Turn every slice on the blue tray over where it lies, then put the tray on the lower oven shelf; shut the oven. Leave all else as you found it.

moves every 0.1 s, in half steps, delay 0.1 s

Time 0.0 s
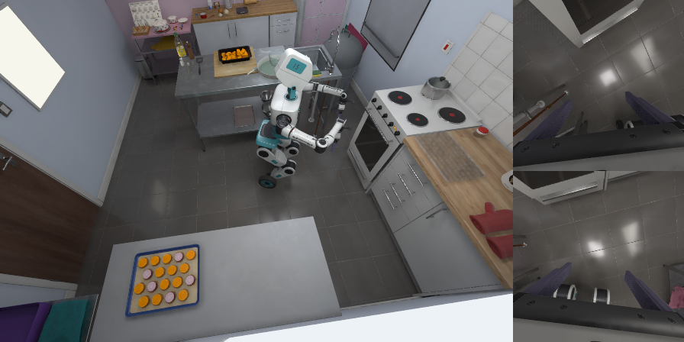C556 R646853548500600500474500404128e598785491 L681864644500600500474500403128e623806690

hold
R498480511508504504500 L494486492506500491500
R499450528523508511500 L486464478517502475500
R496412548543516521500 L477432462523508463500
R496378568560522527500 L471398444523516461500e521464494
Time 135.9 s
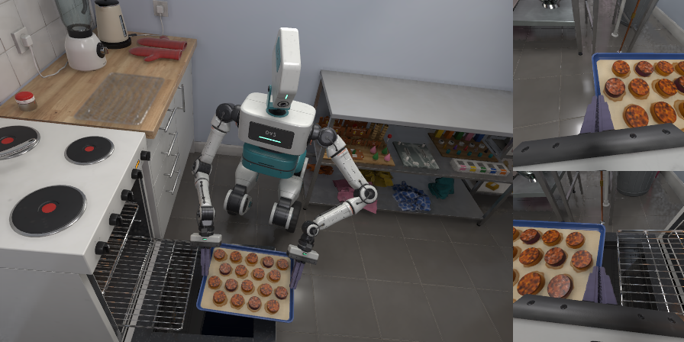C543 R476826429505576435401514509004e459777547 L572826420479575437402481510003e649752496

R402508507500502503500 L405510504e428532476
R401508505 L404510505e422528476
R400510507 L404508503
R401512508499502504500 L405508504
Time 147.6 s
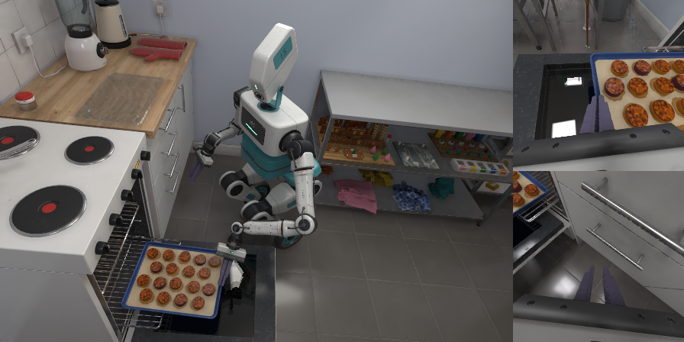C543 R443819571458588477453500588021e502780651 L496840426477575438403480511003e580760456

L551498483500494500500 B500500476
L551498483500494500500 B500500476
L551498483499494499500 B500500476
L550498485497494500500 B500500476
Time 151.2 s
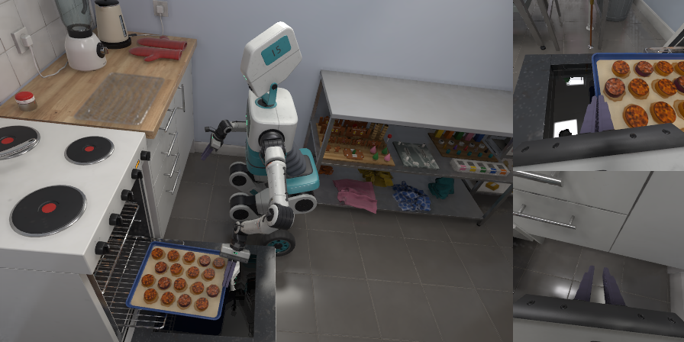C543 R453819617452588497494500600021e542782663 L501840425478575438402480510003e547728436

R499500499 L514498494 B500500495
R499500496 L511498494 B500500496
L510498496499496499500 B500500497
R500500497500498500500 L508498497
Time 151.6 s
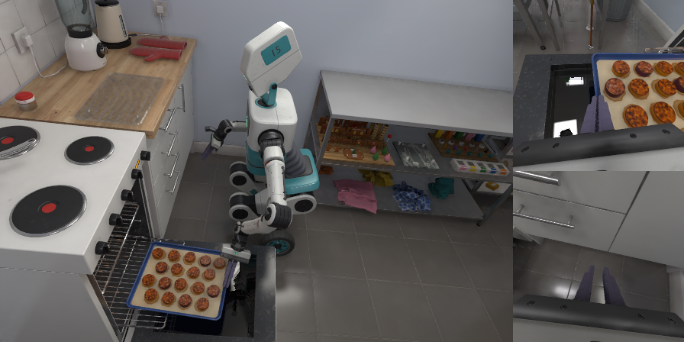C543 R453819617452588497496500600021e543782663 L502840424478575438403480510003e545726436

R499500499 L508498497 B500500499
R499500499 L507500496499496501500
R499500499 L504500496
R500500497 L504498496
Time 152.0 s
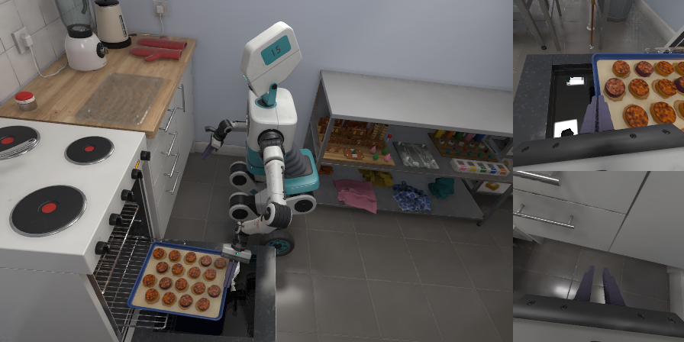C543 R453819617452588497495500600021e543782663 L503840424478575438403480510003e545726436

hold
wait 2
L493496501500500500500
L480496503
L459496504
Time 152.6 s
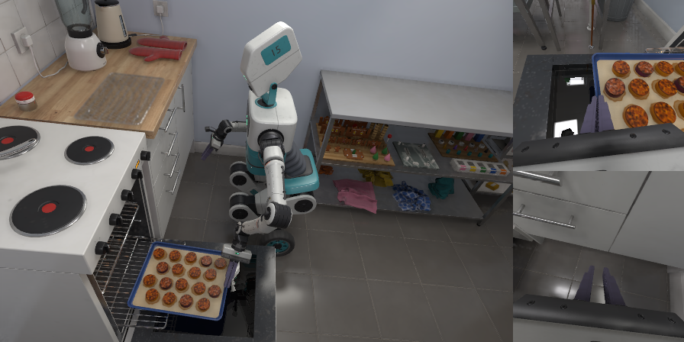C543 R453819617452588497495500600021e542782662 L503839424479575438402480510003e545726435

L442496504
L428496504
L421496505500498503500
L418498505
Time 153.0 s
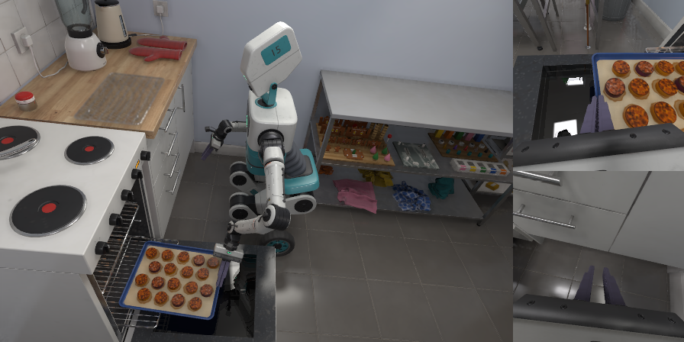C543 R453819617452588497495500600021e542782662 L492840425479575438402481510003e544731437

L419498507
L421498505
L419498507
L419498507
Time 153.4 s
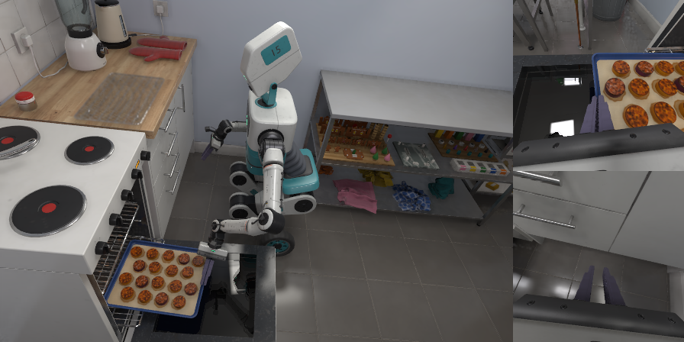C543 R453819617452588497495500600021e542782662 L475840426479575438402481509003e540741440

L421498505
L421498505e455538525
L422498507499498501500e449536528
L422498507500498503500e449534531
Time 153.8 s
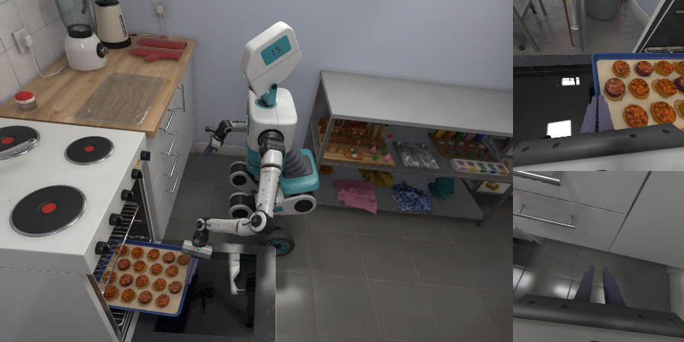C543 R453819617452588497495500600021e542782662 L457840427480575438402481509003e532750445

L421498505501500504500e450530532
L417498504506502511500e458520525
L415498508510502521500e467512518
L415496508513504524500e475508514
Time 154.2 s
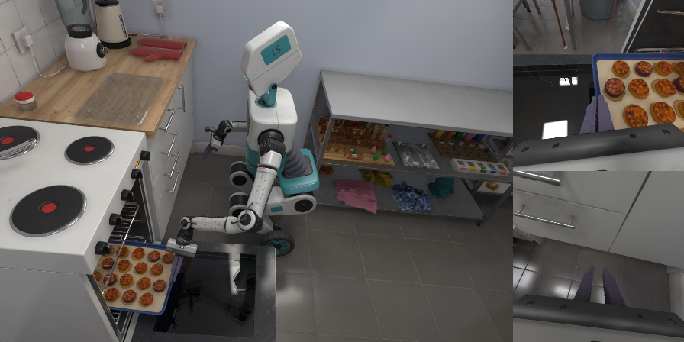C543 R453819617452588497495500600021e543782662 L440840427479576438403478507003e521757452

L414496507514504525500e473508515
L415496505514504525500e473508515
L411494507513504527500e470510521
L409494508510504527500e466510525
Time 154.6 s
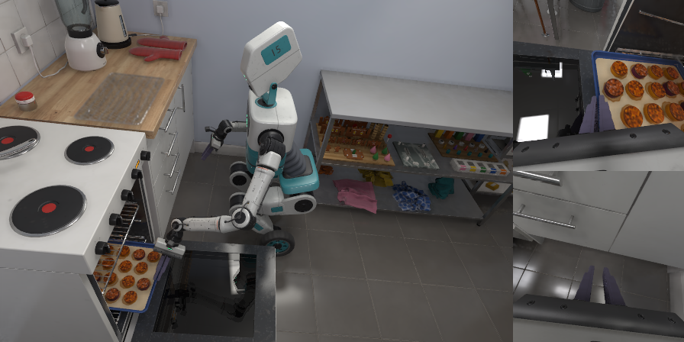C543 R453819617452588497495500600021e543782662 L423840429465577446407463506005e515758456

L412492508511506525500e463506523
L419492507511506523500
L426492505508504520500
L442492504
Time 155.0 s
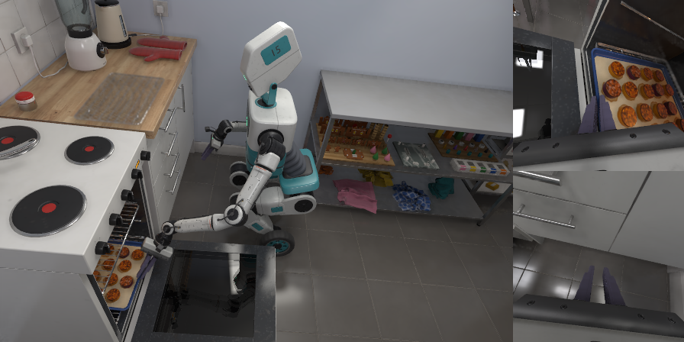C543 R453819617452588497495500600021e543782662 L404839430452574454415448506007e506760462

L456494504
L470494501
L482494501
L492494500
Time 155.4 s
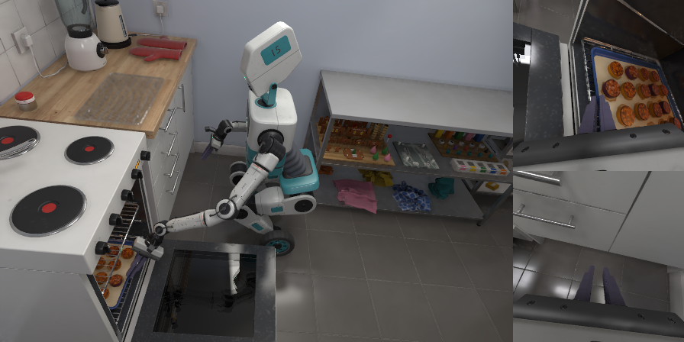C543 R453819617452588497495500600021e542782662 L394839431449573455417445505007e497760468

hold
hold
L497498497500500503514
L497498497500500503507
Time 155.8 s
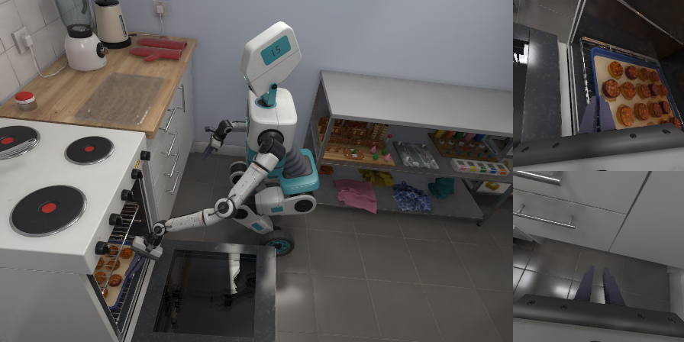C543 R453819617452588497495500600021e542782662 L393839431449573455417445505007e496759469

hold
hold
hold
hold
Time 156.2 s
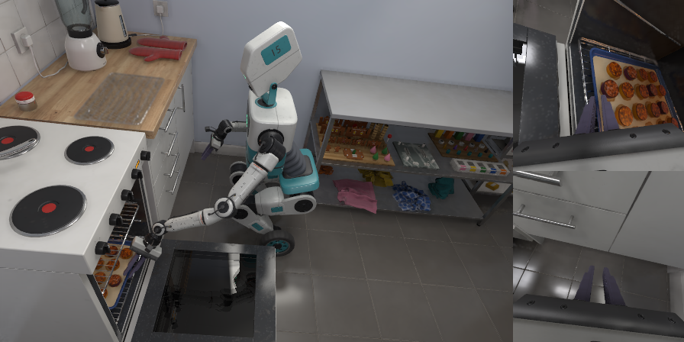C543 R453819617452588497495500600021e543782662 L393839431448573455417444505014e496759469

L504500501
L511488509
L524476516501498501500
L544460524508492506500
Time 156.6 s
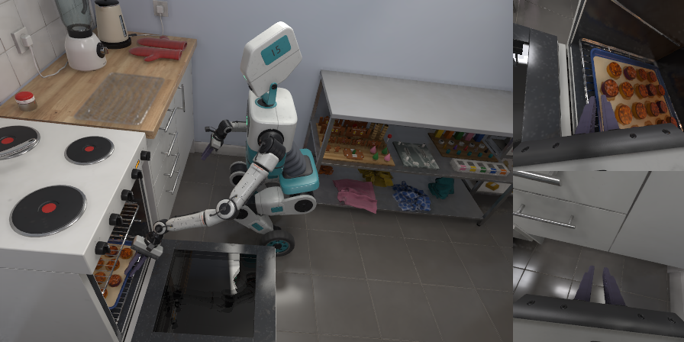C543 R453819617452588497495500600021e543782662 L394837432448573455418444505014e498760468

L562446531517484509500e577490438
L582438531528472514500e589480434
L602438531540460523500e603474434
L614440530549454527500
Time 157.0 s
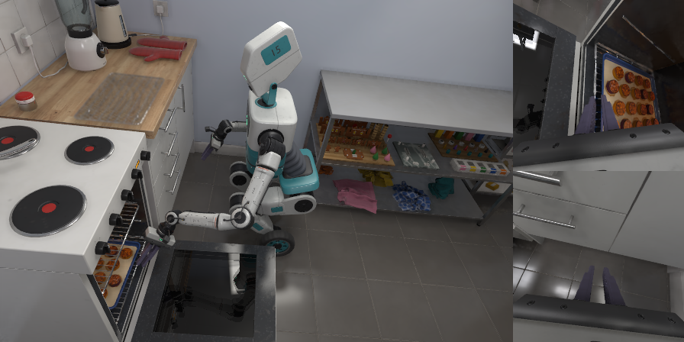C543 R453819617452588497495500600021e543782662 L410825438448574459424437483014e514758455

L619442529552452527500
L606454524544460521500
L586472521532474513500e578448470
L573482517527484507500e576480495
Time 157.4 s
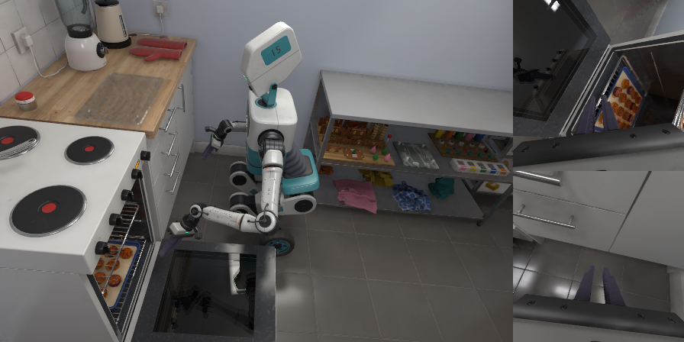C543 R453819617452587497495501600021e542782662 L433813444445577468448438441014e538747443

L571484514523486506500e585504512
L579488512521490504500e599516526
L590492512521494501500e613524543
L602494512520496500500e623532564
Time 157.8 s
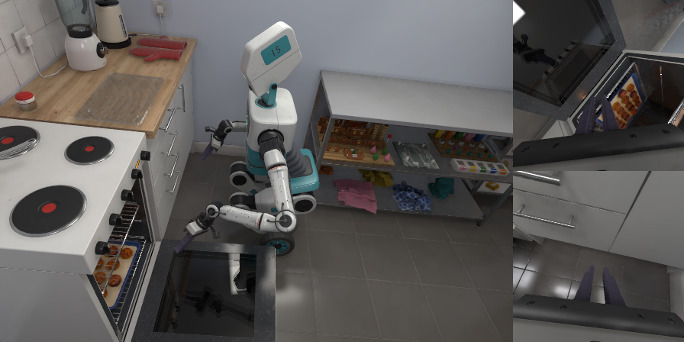C543 R453819617452588497495500600021e543782662 L450810448444580477455448428014e557746444

L619498512520500497500e631532589
L633502512521504496500e633526613
L640504510518508496500e621516628
L641508506514510494500e600510632
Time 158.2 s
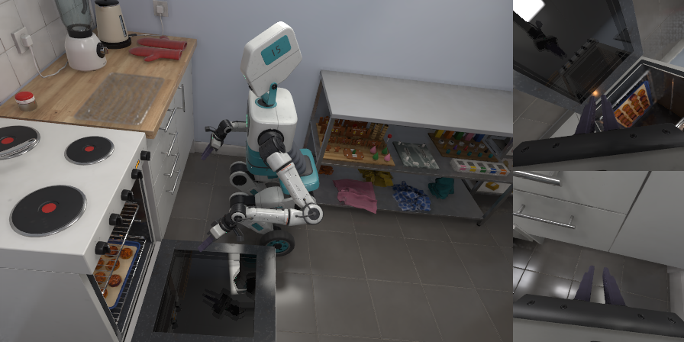C543 R453818617452587497495500600021e543782662 L476809451445583491453460421014e584751462

L639518497506514494500e575510632
L637528488497520494500e549514629
L634540476489526494500e525520619
L630550469482532493500e503528605
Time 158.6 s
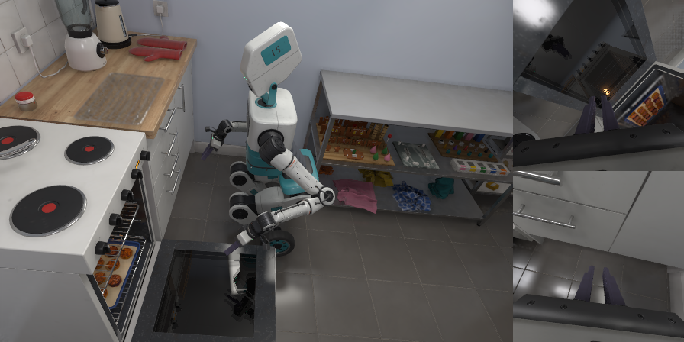C543 R453819617452588497495500600021e542782662 L505812450447585499442463428014e602754490

L627558464475534491500e486536590
L625560461472536491500e479536572
L625560461470536493500e479530552
L625560461470536493500e490512530
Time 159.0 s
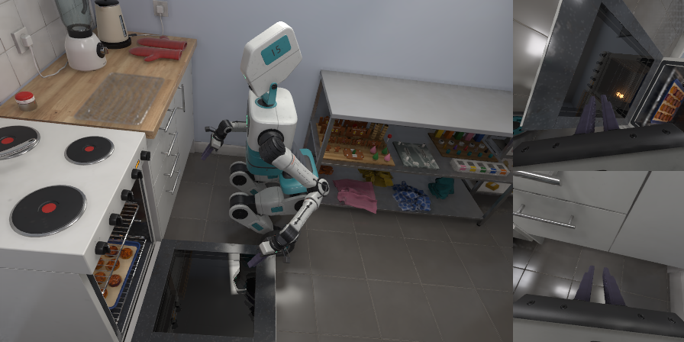C543 R453819617452588497495500600021e543782662 L532824442450587496424454454014e600760510

L625560461470536493500e504496510
L622562461472534491500
L620564462473532493500
L615570468476528493500
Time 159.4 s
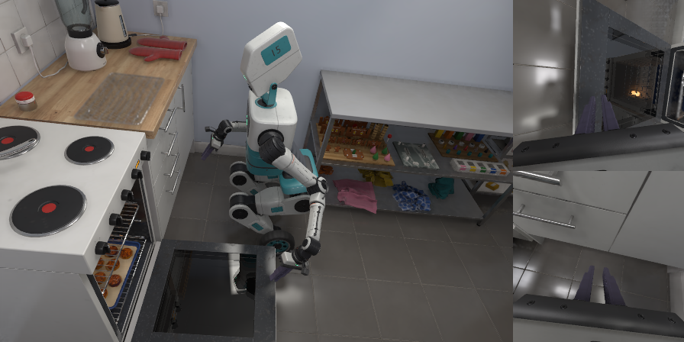C543 R453819617452588497495500600021e542782662 L558837433452587490414451486014e600761512

L600578476483520494500
L579582486490510496500
L554566494494504497500
L531544497
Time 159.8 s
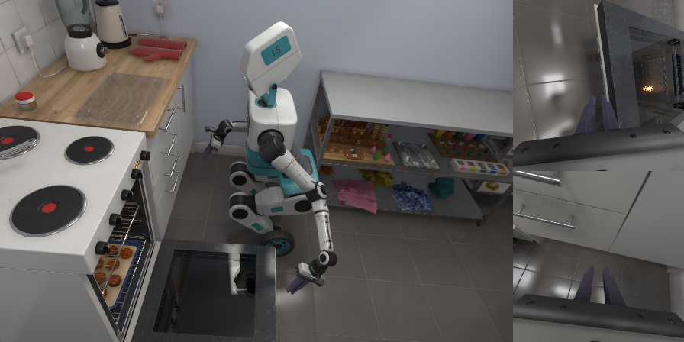C543 R453819617452588497495500600021e542782662 L578853428452587487412452503014e598762505

L514522500
hold
hold
L500500500
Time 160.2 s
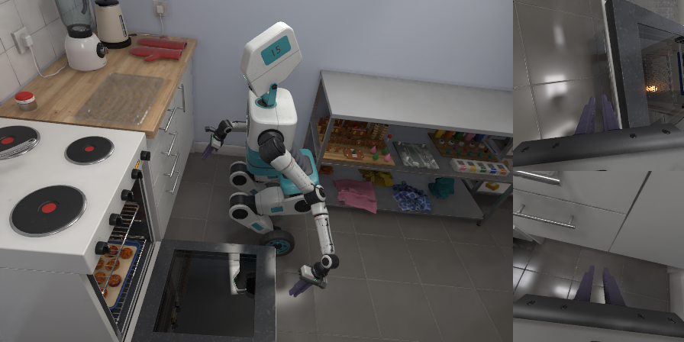C543 R453819617452588497495500600021e542782662 L580857428453587487412453503014e596764502

hold
hold
L500502500
L501502499
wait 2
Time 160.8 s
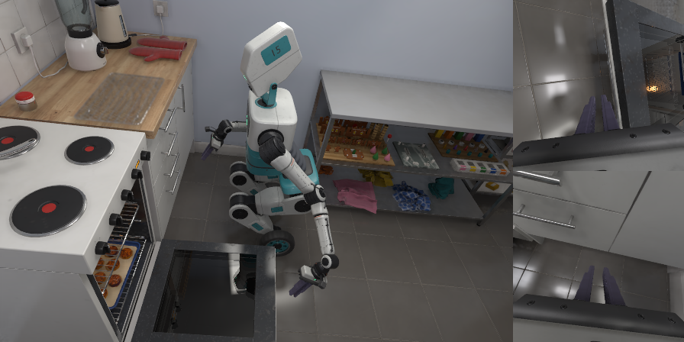C543 R453819617452588497495500600021e542782662 L581857428453587487412453503014e596764502

L500500500500500500540
L500500500500500500540
L500500500500500500540
L500500500500500500540
L500500500500500500540
L500500500500500500528
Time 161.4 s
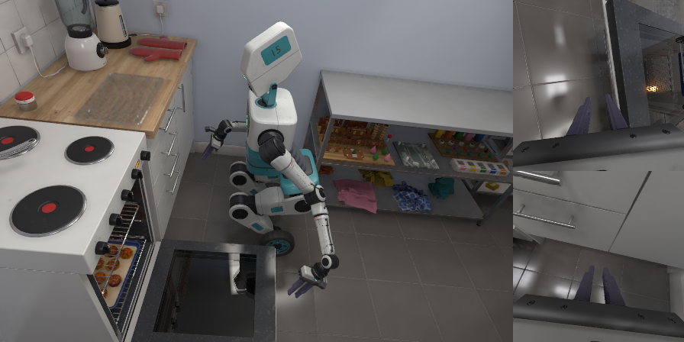C543 R453819617452588497495500600021e542782662 L581857428453587487412453503043e596764502

hold
hold
hold
hold
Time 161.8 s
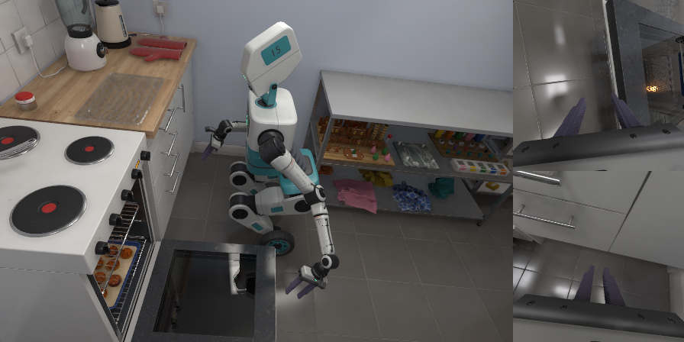C543 R453819617452588497495500600021e542782662 L581857428453587487412453503060e596764502

hold
L496520499
L492548494
L479568490
L468572487
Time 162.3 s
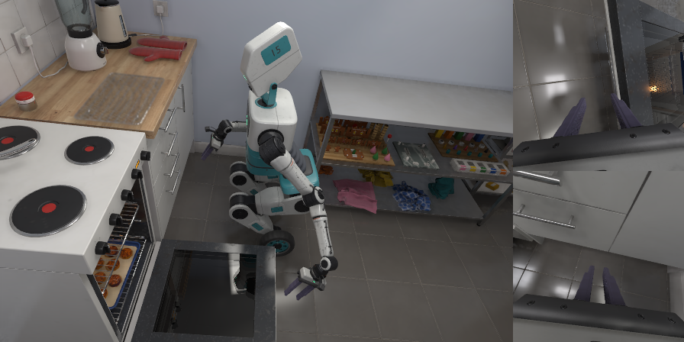C543 R453819617452588497495500600021e542782662 L580862428453587487412453503060e594766499

L466562489
L473546493
L482520496
L487494499500500503500
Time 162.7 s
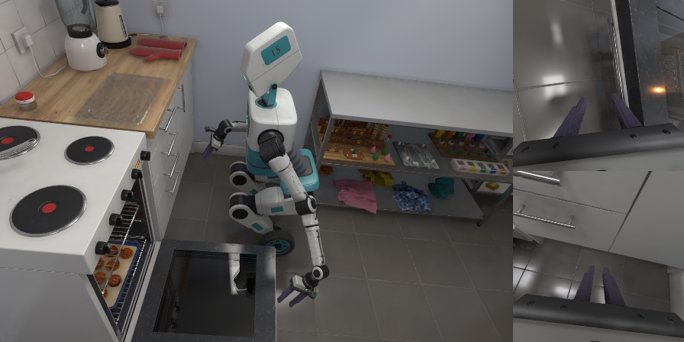C543 R453819617452588497495500600021e542782662 L573875425453587487412453503060e585771491

L489462500500500506500
L486436500500498511500
L482412501500498517500
L469388497499500524500
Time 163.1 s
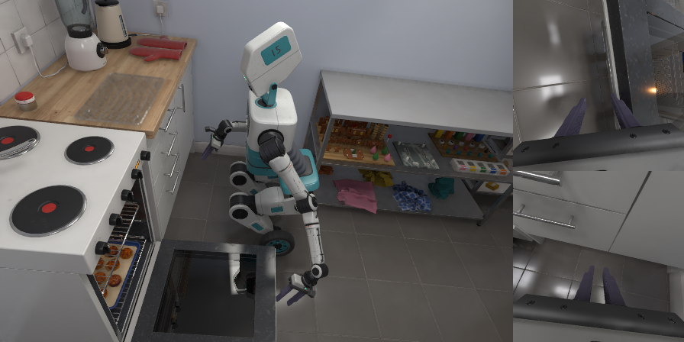C543 R453819617452588497495500600021e542782662 L571870426450586486413450502057e588770495

L460380497499500527500
L452378497499500530500
L466390503500500525500
L459390501500500525500
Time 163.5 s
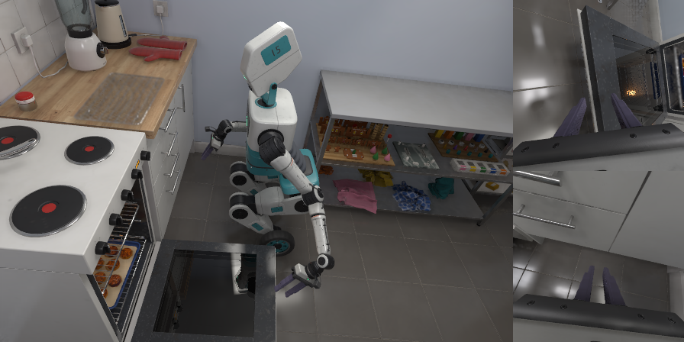C543 R453818617452587497495500600021e542782662 L564845425437576485422437502060e595766504

L453392501500500525500
L450394501500500525500
L450396501501500518500
L450398501500500508500
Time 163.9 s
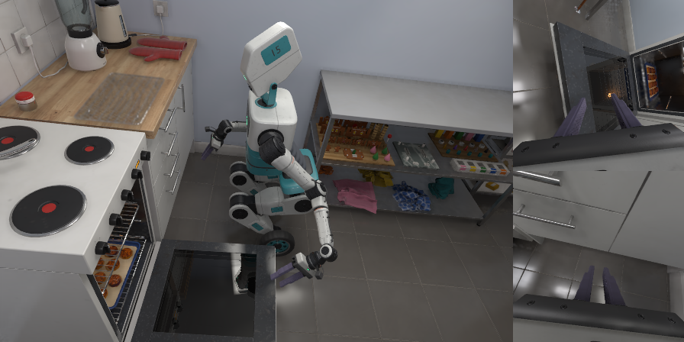C543 R453819617452588497495500600021e542782662 L555822426425565485434425502060e598763509

L448402501
L446404503500500500500e503496506
L443408503499500499500e496504499
L439410501497498497500e489512489
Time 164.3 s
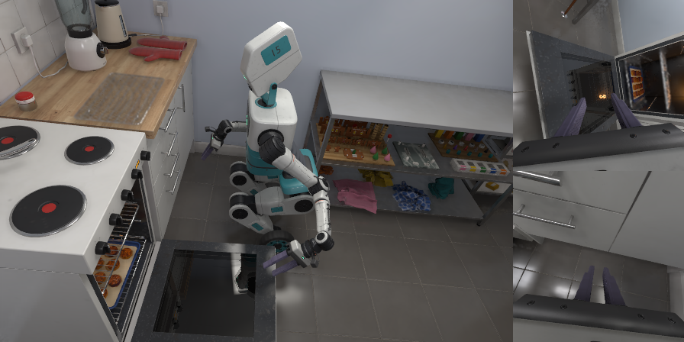C543 R453819617452588497495500600021e542782662 L544801426424563485436423502060e601760512

L436412501e489512477
L434414501499500499500e499500465
L429418503500500497500e502494453
L426420503e485508442
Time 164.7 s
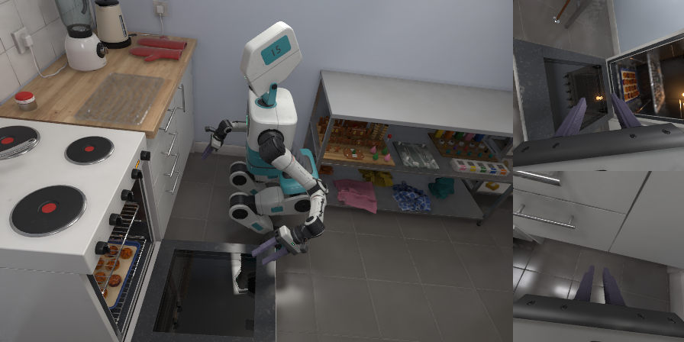C543 R453819617452588497495500600021e543782662 L530782427426565483434425502060e600761507

L422426501499500501500e479510436
L415432503e485496431
L411438504499498501500e486486424
L409442503
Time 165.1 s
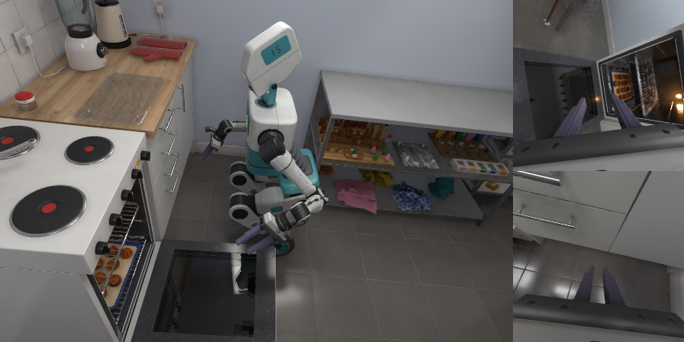C543 R453819617452588497495500600021e543782662 L513765427427566482433426503060e597761493

L407444503
L404448503
L402452504499500501500
L400456504
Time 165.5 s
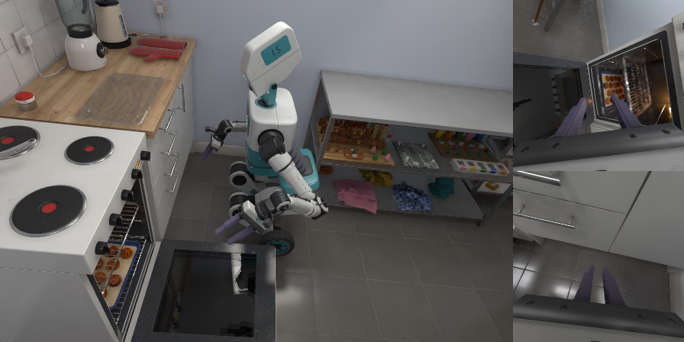C543 R453819617452588497495500600021e542782662 L493753428427566481433426502060e591755473

L397460504499498501500
L397466504
L398468503
L397468501499498501500e432438432
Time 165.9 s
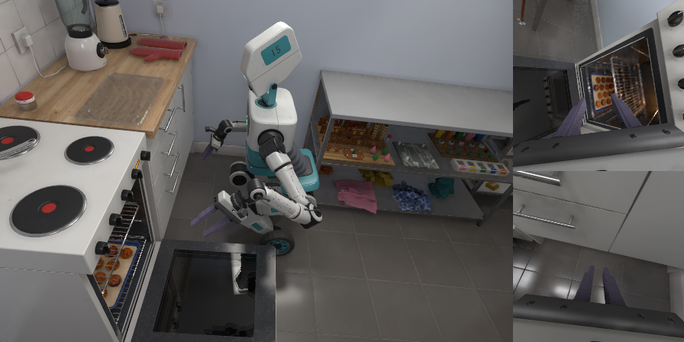C543 R453819617452588497495500600021e542782662 L470745429427566480433426502060e578745453

L395470503e428432439
L395474503e427432449
L401480503497500503500e428436462
L409484503e432438472
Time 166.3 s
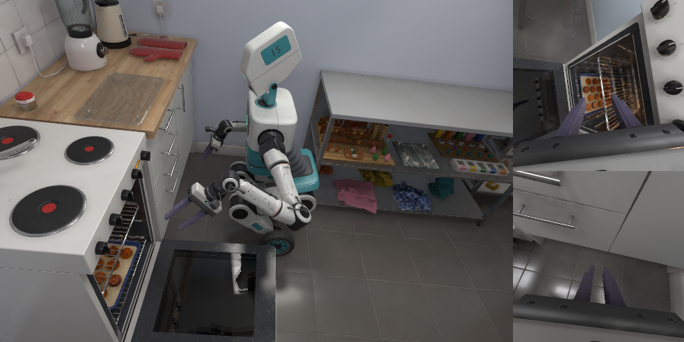C543 R453819617452588497495500600021e542782662 L448738430428566479432426502060e562731440

L421488500499498501500e445444479
L432492500
L443496500
L456498498
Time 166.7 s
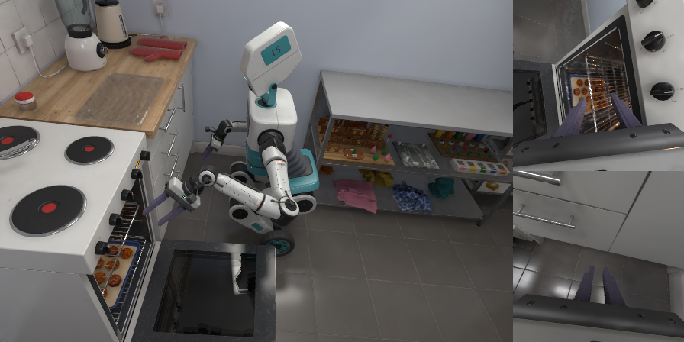C543 R453819617452588497495500600021e542782662 L430736430428565478433426502060e548718435

L470500499
L480500500
L489500500
hold
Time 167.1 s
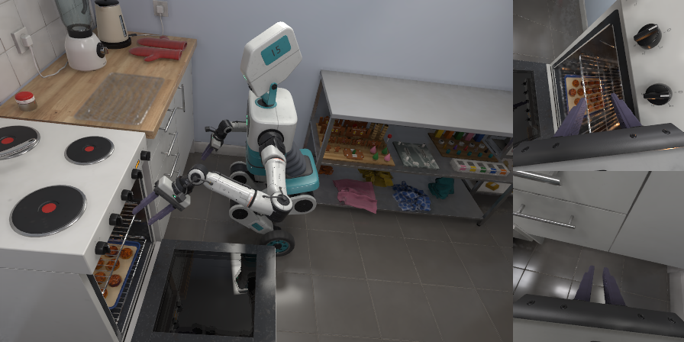C543 R453819617452588497495500600021e542782662 L422735430428565478433426502060e542713434

hold
R500500500500500500539 L503498500
L511488503
L524478507
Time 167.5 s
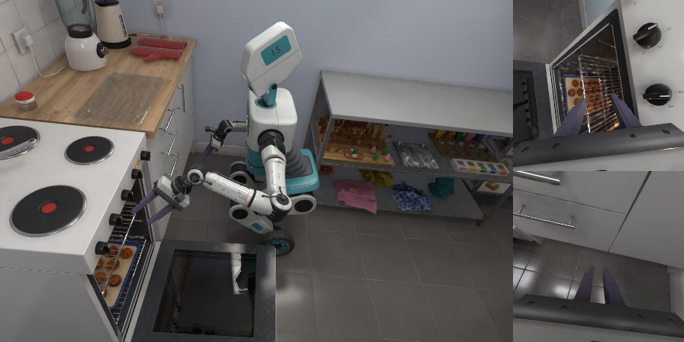C543 R453819617452588497495500600021e542782662 L422735431427565478433426502060e542712434

L547462513
L568452517
L583450516
L590458512
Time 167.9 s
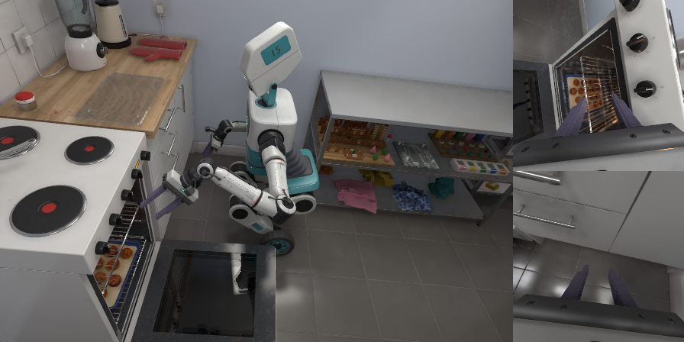C543 R453819617452588497495500600059e542782662 L431727433427565478433426502060e547717434

L592466510e534540511
L588470509e531534511
L568480506e523524509
L544488504
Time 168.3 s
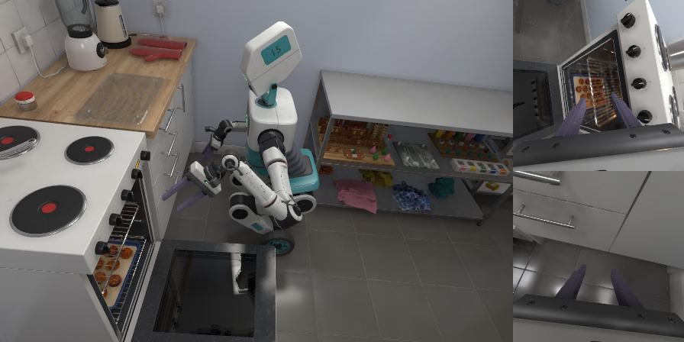C543 R453818617452587497495500600060e543782662 L451719435427564478434425502060e555726437

L521494504
L507498501
hold
hold
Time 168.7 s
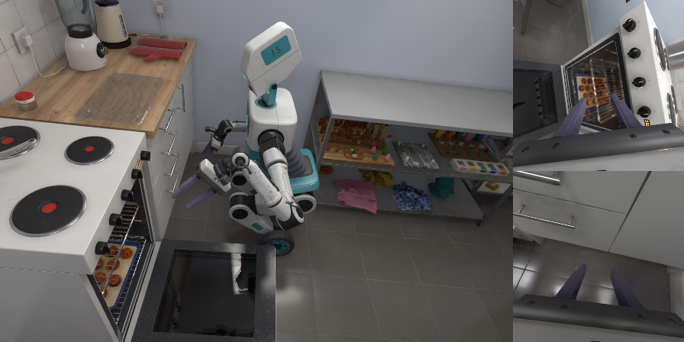C543 R453819617452588497495500600060e542782662 L457717436427565478433426502060e556728438

L506514489501498496500
L516532476504496490500
L528558458510492482500
L541580442513490476500
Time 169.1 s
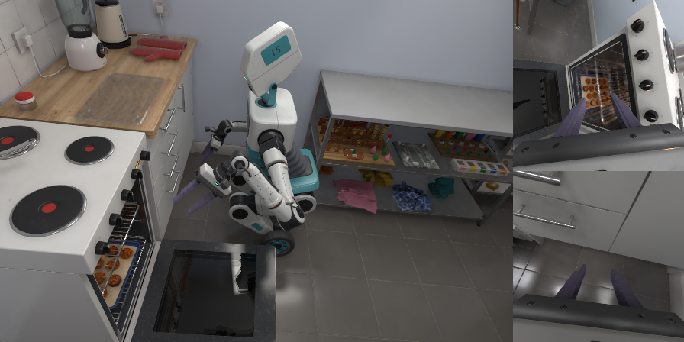C543 R453819617452588497495500600060e542782662 L459722433431569478429429499060e557729438

L550596431516488470500
L554600427516488468500e521504507
L555600428516486468500
L557600429514486469500
